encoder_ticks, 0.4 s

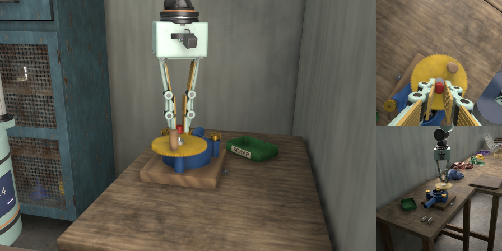R joints -4 24 116 0 40 69, 670 46 163, -1 0 -100, -91 -43 1, 18. Torso joints 30. Base. Camera 877 -734 407, -22 93 -30, 97 23 1
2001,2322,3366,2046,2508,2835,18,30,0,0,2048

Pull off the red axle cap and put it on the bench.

2021,2284,3375,2046,2536,2814,0,30,0,0,2048
